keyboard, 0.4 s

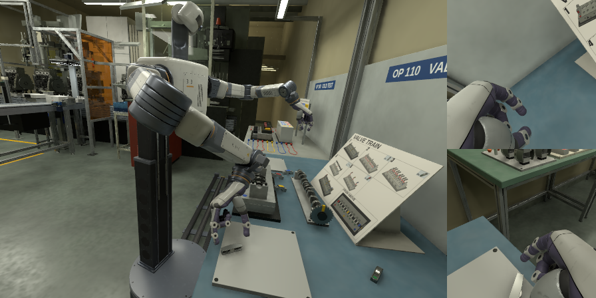R 44 355 438, 22 83 -52, -93 1 -37, 47, tips 14 4 124, 16 89 126, 7 44 74, -10 41 66, -22 39 59. L 438 167 1085, 0 100 0, -99 0 16, 0, tips 16 -48 121, 21 -80 125, 6 -43 74, -10 -40 66, -22 -39 59. Base. Camera 1270, 2 28 96, 100 -7 0

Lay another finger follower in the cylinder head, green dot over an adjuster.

R> f7 s1 k3 l1 x1 thumb 1 1 1 index -1 0 0
